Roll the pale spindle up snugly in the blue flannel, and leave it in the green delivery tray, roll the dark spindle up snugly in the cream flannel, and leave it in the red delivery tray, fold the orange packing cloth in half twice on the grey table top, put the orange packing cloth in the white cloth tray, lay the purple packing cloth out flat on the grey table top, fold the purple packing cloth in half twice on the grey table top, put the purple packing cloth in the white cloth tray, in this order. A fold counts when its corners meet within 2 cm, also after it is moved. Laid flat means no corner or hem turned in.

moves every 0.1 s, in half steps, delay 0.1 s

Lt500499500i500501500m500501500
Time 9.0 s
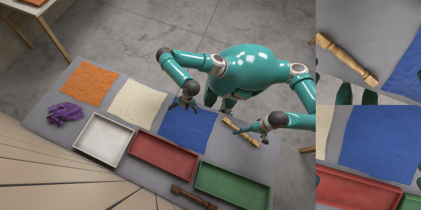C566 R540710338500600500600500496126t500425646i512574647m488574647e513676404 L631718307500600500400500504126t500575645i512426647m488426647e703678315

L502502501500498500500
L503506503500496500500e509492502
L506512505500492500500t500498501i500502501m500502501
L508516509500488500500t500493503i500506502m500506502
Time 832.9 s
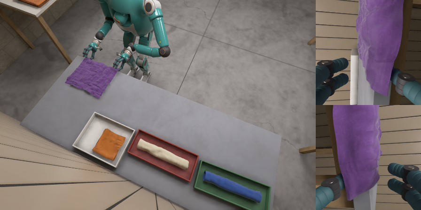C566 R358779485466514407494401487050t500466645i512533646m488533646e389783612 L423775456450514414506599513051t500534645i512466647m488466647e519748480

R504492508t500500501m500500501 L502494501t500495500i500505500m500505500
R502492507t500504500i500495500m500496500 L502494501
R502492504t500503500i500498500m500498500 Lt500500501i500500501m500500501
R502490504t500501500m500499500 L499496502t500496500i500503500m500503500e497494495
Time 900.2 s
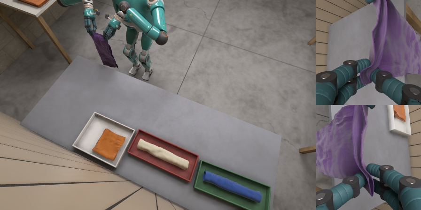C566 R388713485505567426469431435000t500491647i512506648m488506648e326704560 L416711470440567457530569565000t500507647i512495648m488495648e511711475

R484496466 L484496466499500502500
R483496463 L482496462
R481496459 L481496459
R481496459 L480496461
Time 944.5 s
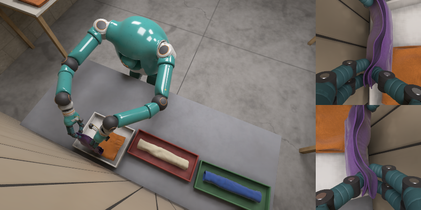C566 R390737308512581442463450422000t500492647i512508648m488507648e368709412 L418734294447581473537550578000t500511647i512494648m488493648e508711349

R504532511496500502500 L506530512
R506530515 L507528516497500503500
R506528518497500500500e482516516 L509526518496500502500
R509524518496500502500 L510524516
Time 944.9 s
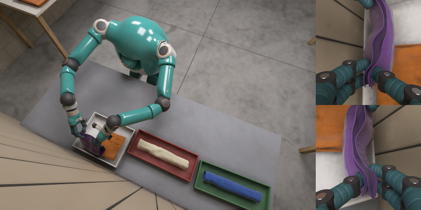C566 R391744311511579440463447423000t500492647i512508648m488507648e366715415 L420741297446579471536553577000t500511647i512494648m488493648e512716350

R509518515 L506518515
R504514511 L504512511499500502500
R501506506 L503506505
hold
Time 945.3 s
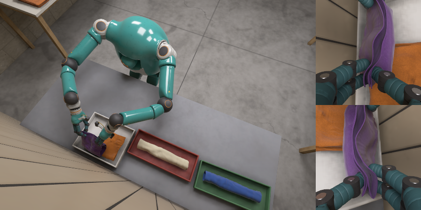C566 R393747314510578439464446424000t500492647i512508648m488507648e363717418 L421744300446578470536554576000t500511647i512494648m488493648e516720351

hold
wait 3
R502504501 L502502501
R502506504499500502500 L502506504
R503510505 L503508505e511500499
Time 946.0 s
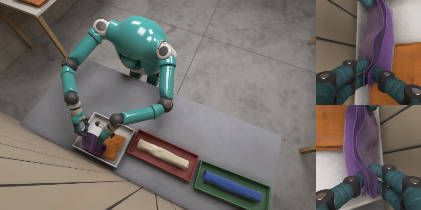C566 R393748314510578439464446424000t500492647i512508648m488507648e362718418 L421744300446578469536555576000t500511647i512494648m488493648e516720351

R502508507 L504508508497500500500
R504508508497500500500 L504508508
R502508507 L505508507
R502510507 L503510505
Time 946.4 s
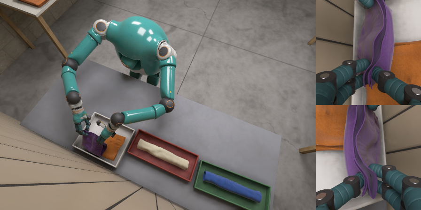C566 R394750316510577437464444425000t500492647i512508648m488507648e361720419 L422746302445578468536556575000t500511647i512494648m488493648e519721351

R503510505 L503510505499502502500
R503510505499500502500 L502508507
R502508507 L504508508
R502508507 L504508508
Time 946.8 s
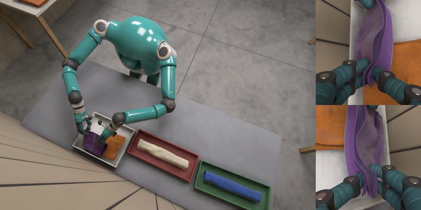C566 R394752317509577437465443425000t500492647i512508648m488507648e361722420 L422748303445577468536556574000t500511647i512494648m488493648e520723351

R502510507497500500500 L503510505497500500500
R505510507 L503508505
R503508505 L504510508
R503508505 L504508508
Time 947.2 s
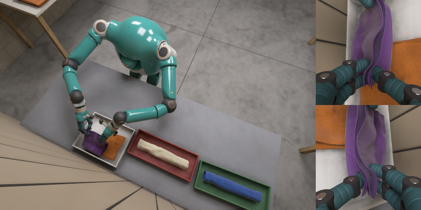C566 R395754318509576436465442426000t500492647i512508648m488507648e360723422 L423750304444576467536558574000t500511647i512494648m488493648e522724352

R504510508499500502500 L503510505499500502500
R504510508 L503508505
R502510507 L505508507
R502508507497500500500 L504508508497500500500
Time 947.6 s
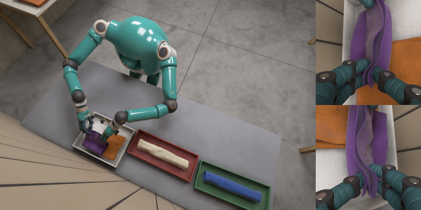C566 R396756320509576435465442427000t500492647i512508648m488507648e359725423 L424752306444576467535558573000t500511647i512494648m488493648e524726352

R502508507 L502508507
R502508507 L502508507
R503508505499500502500 L503508505
R503510505 L505510507499500502500
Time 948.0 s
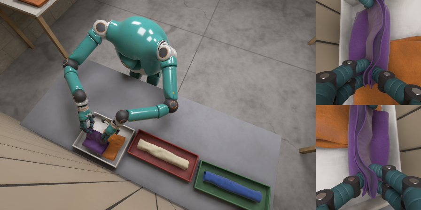C566 R396758321509575434465441427000t500492647i512508648m488507648e358726424 L425754307444575466535559572000t500511647i512494648m488493648e525727353

R502510507 L504510508
R502508507499500502500 L502508507
R502508507 L502508507497500500500
R502510507497500500500 L505508507
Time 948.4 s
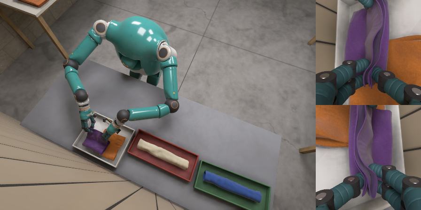C566 R397760323508574434466439428000t500492647i512508648m488507648e358728426 L425755309443575465535560572000t500511647i512494648m488493648e527728353

R502510507 L505510507
R505510507 L502508507499500502500
R505508507499500502500 L502508507
R504510508 L503508505
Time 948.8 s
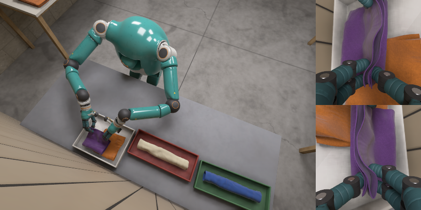C566 R397761324508574433466439429000t500492647i512508648m488507648e358730427 L426757310443574464535561571000t500511647i512494648m488493648e528730354

R502510507499500502500 L505508507497500500500
R502510507 L504510508
R505508507497500500500 L504510508
R503508505 L503508505499500502500
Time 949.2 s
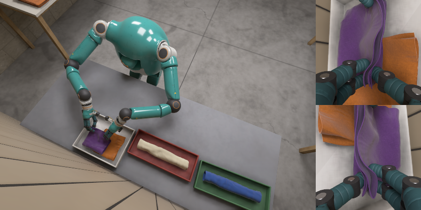C566 R398764326507573432467438429000t500492647i512508648m488507648e357731428 L427759312443573463534562570000t500511647i512494648m488493648e530731355

R502508507 L505508507
R504508508499500502500 L505508507499500502500
R504510508 L502508507
R502510507497500500500 L502508507497500500500
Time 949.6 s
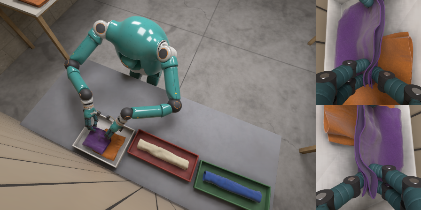C566 R399766327506572431467436430000t500492647i512508648m488507648e357733430 L428761313442572462534563570000t500511647i512494648m488493648e532733356

R502508507 L504508508
R504508508e498500506 L504508508499500502500
R505508507499500502500e498500506 L504508508499500502500
R503508505 L502508507
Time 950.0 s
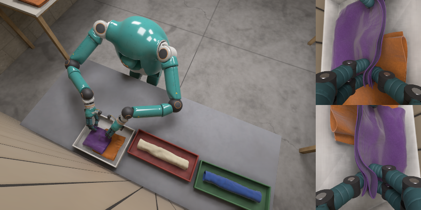C566 R400767329506571430467435431000t500492647i512508648m488508648e356734431 L428763315442571461533565569000t500511647i512494648m488493648e533734357

R502510507499500502500 L503510505
hold
hold
hold
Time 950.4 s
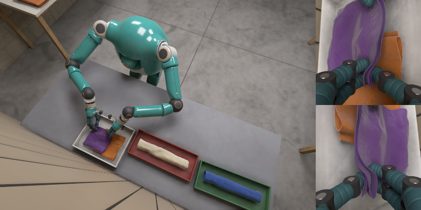C566 R400768330506571429468434432000t500492647i512508648m488508648e356735432 L429764316442571461533565568000t500511647i512494648m488493648e534735357

L500500500
hold
R500502500 L500500500499500502500
R500504500 L500502503
R500506500 L500504503
R500504500
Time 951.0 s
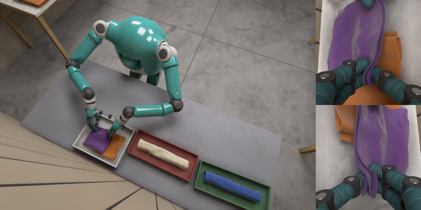C566 R400769330506571429468434432000t500492647i512508648m488508648e356735432 L429764316441571460533566568000t500511647i512494648m488493648e534735358

R500504500498502499500 L500502500
R500504500 L502502501
hold
hold
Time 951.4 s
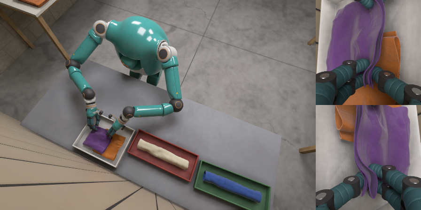C566 R400770330506570429467434432000t500492647i512508648m488508648e356736433 L429765316441571461533566568000t500511647i512494648m488493648e535736358

hold
L498500499
R498498499m500489495 L498500499499498502500
R498498496t500510495i500492496m500492496 L498500499t500488495i500508496m500508496
R498496496501498498500t500504498i500497498m500497498 L498498499t500494497i500503498m500503498
R498496496t500493499i500506499m500507499 L498496496t500505498i500493498m500493498
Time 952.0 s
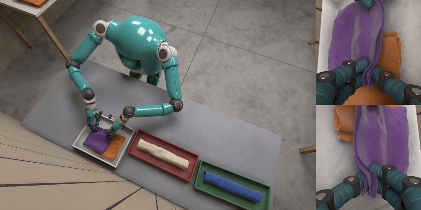C566 R400769329506570429467434432000t500492646i512508648m488508648e357736432 L429765316441570460532566568001t500511647i512493648m488493648e535736358

R497496495t500498499i500501499m500502499 L497496495t500499498i500498498m500499498
R497496495t500490499i500509499m500509499 Lt500508499i500490499m500490499
R499496494t500496500i500504500m500503500 L498498496t500504500i500495500m500495500
Rt500493500i500507500m500507500 Lt500507500i500493500m500493500
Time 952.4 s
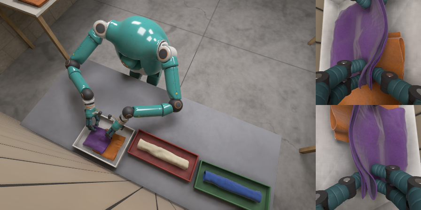C566 R399769328507570429467435432011t500485645i512513646m488513646e356735432 L428764315441570460532566568011t500515645i512487646m488487646e534736358

R500498497m500504500 L498498499
hold
Rt500499500
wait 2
R502500501 L500500500501500498500
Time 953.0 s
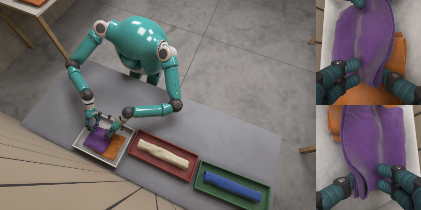C566 R399768328507570429467435432021t500480646i512518647m488518647e357735431 L428764315441570460532566568020t500520645i512482646m488482646e534736358

R502500504503500500500 L502500501
R502500504 L502500504503500497500
R503500505504500498500 L505500507505500497500
R504500508507500498500 L505500507507500498500
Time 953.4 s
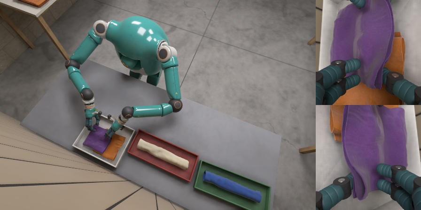C566 R400768328507572430467436431021t500480646i512518647m488518647e357735431 L428764315442571461533565569021t500520645i512482646m488482646e533735357

R505498509507500498500 L507500508508500496500
R505498509508500496500 L505500509508502496500
R504500511508500496500 L505498509509502495500
R504500511510500498500 L505498509509500495500
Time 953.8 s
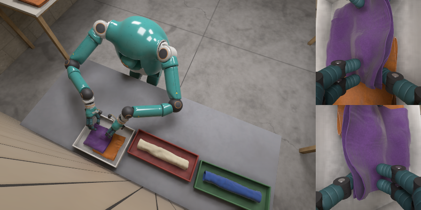C566 R401768330509575435465441427021t500480646i512518647m488518647e357734431 L430764317444575465535559572021t500520645i512482646m488482646e533734357

R505496509511500496500 L502498510509500495500
R504494508512500494500 L504498508509500495500
R504494508511500493500 L504496508512500494500
R504494508509500495500 L504496508512500494500
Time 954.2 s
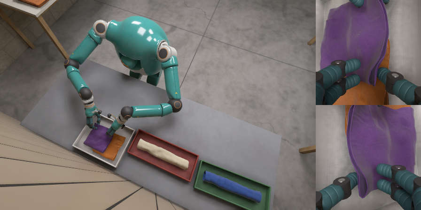C566 R402767333511580441463448423021t500480646i512518647m488518647e357732430 L431764319447580471537553577021t500520645i512482646m488482646e532732356

R503494505511500496500 L502496507509500495500
R502492504508500496500 L502496504508500496500
R502490504507500498500 L503494503507500498500
R502488504504500498500 L502492501505500497500
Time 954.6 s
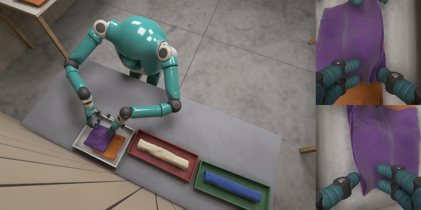C566 R402766334513583445462454420021t500480646i512518647m488518647e357730428 L431763321449583476538546580021t500520645i512482646m488482646e531731355

R502488501504500498500 L502492501
R500492500504500498500 L500494503503500497500
R500492500 L502494501
R500494500503500500500 L500496500503500500500
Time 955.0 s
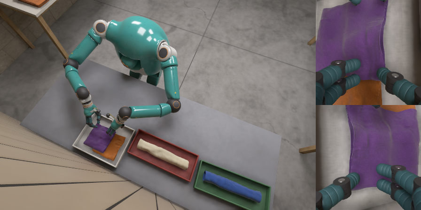C566 R403764334515584448461457419021t500480646i512518647m488518647e357729427 L431761321451585479539543581021t500520645i512482646m488482646e530729354

hold
hold
Rt500499500i500501500m500501500 Lt500501500i500499500m500499500
R500496500 L501498498
R500492500501500498500t500497500i500503500m500503500 L503494497501500498500t500503500i500497500m500497500
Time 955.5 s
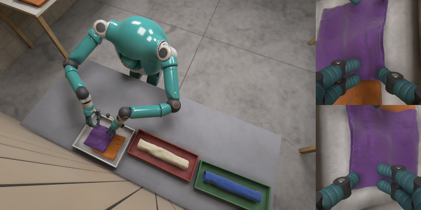C566 R403763334515585449461458418021t500480646i512519647m488518647e357728427 L431761321451585480539542582021t500520645i512482646m488482646e529729354

R498488499 L507490495e504486495
R497486500503498497500t500496500i500504500m500504500 L509488492503500500500t500504500i500495500m500495500
R497482500505498497500i500504500m500504500 L509486492506500499500
R497480500t500497500i500504500m500504500 L511486493505500497500t500504500i500496500m500496500
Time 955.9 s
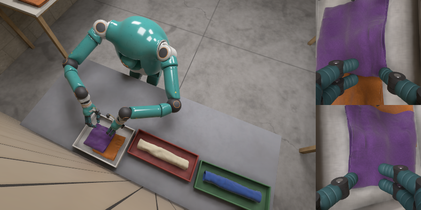C566 R403761334516585450461459417027t500477646i512522647m488521647e357727426 L433759320451585481540541582027t500523645i512479646m488479646e530727353

R497480500504500498500t500496500i500504500m500504500e497480495 L511486493504500498500t500504500i500496500m500496500
R494480501504500498500t500496500i500504500m500504500 L511488493504500498500t500504500i500496500m500496500
R496480502504500498500t500495500i500505500m500505500 L511488493504500498500t500504500i500495500m500495500
R495480503504500498500 L511490493504500498500t500504500i500496500
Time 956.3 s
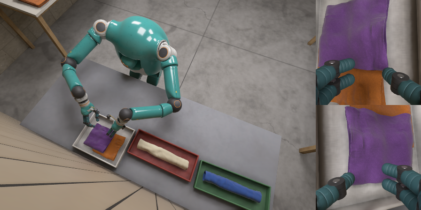C566 R402757334518587453460463416036t500473646i512526647m488526647e357723425 L435756319453587484540537584037t500528646i512474646m488474646e530725353

R495482503504500498500t500495500i500505500m500505500 L509490495504500498500t500505500i500495500m500495500
R495482503504500498500 L508492496504500498500
R495484506504500498500t500495500i500505500m500505500 L508494496504500498500t500505500i500495500m500495500
R495484506504500498500 L509494495i500496500
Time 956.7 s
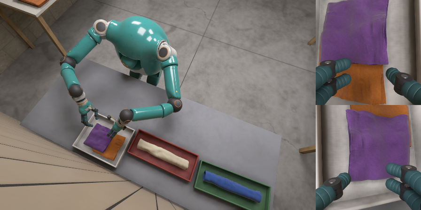C566 R401753335519588456460466415047t500467646i512531647m488531647e356721424 L437754318454588487541534585047t500533646i512469646m488469646e531723352

R495486506t500496500i500505500m500505500 L508494496504500498500t500504500i500495500m500495500
R495486506503500500500t500497500 L505496497t500504500i500496500
R496490505t500497500i500503500m500503500 L504498498501500498500m500497500
R497494503501500498500 L504498498
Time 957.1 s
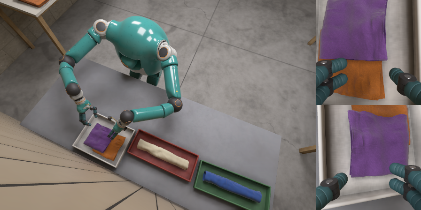C566 R400749337520588458460468414056t500463646i512536647m488536647e356719424 L439753317455589489541532586056t500537645i512464646m488464646e531722352

hold
hold
hold
R502498501t500498500i500501500m500502500 L500498500t500501500i500498500m500498500
R502494501t500496500i500504500m500504500 L502494501t500503500i500496500m500496500
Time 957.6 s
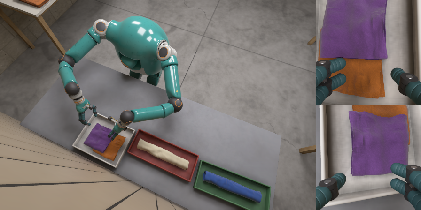C566 R399749337520589458459469414059t500461646i512537647m488537647e355719425 L439753317455589489541531586059t500539645i512463646m488463646e531722352

R502490504 L503488503
R501486506t500497500i500504500m500504500 L505484504t500504500i500496500m500496500
R500484510499502502500t500497500i500504500m500504500 L507482508t500504500i500496500m500496500
R500482513t500496500i500504500m500504500 L508480509499500502500t500504500
